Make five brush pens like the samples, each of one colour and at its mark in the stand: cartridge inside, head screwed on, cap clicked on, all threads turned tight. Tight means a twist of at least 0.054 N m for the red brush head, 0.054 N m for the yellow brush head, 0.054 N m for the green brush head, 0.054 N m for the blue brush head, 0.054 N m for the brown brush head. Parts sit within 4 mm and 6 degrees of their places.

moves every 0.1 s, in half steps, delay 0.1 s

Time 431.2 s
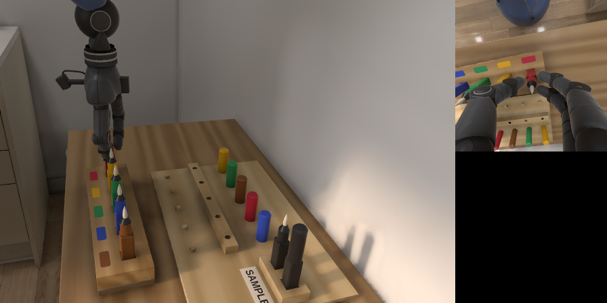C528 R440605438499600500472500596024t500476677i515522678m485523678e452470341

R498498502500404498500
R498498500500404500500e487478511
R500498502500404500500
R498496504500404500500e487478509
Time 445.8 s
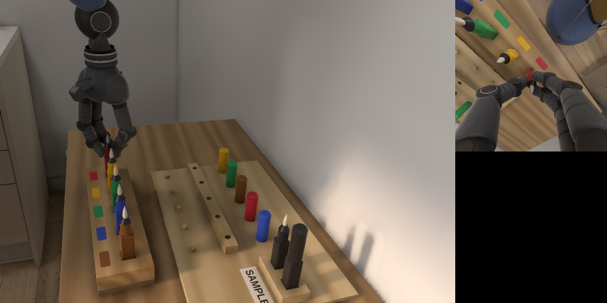C528 R440605438500600500412500548003t500483678i515509677m485508677e450466343

R498498502
Rt500504498i500496498m500498498
Rt500506497i500494496m500497497
R498498502498514500500t500509496i500492495m500496496
R498498500500534500500t500513494i500489494m500493495
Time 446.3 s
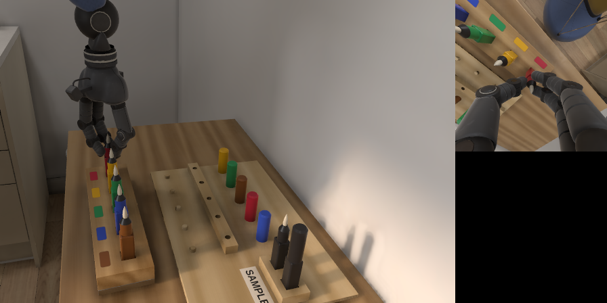C528 R440605438500600500415500553004t500482678i515509676m485509676e450467343

R498498502500550500500t500516493i500487493m500490495e511518491
R498498502500560500500t500519493i500486494m500488496
R496498502500564500500e508516495
R496498502500564500500
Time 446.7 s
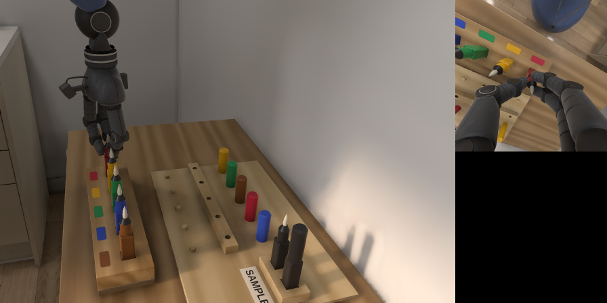C528 R440605438500600500442500581003t500483677i515509675m485509676e452470341

R496498502500560500500
R496498502500554500500
R498498502500536500500t500504498i500497499m500493497e504510496
R498498502500516500500t500506497i500497499m500490496
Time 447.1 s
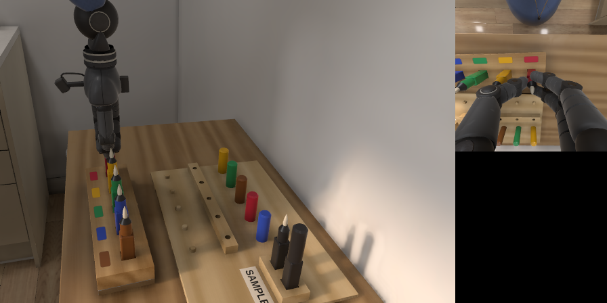C528 R440605438500600500481500598002t500484677i515507675m485510677e453473340

Rt500508496m500486494
Rt500512495i500496498
Rt500515494i500495498m500485493
R498498502500516502500t500518494i500494498
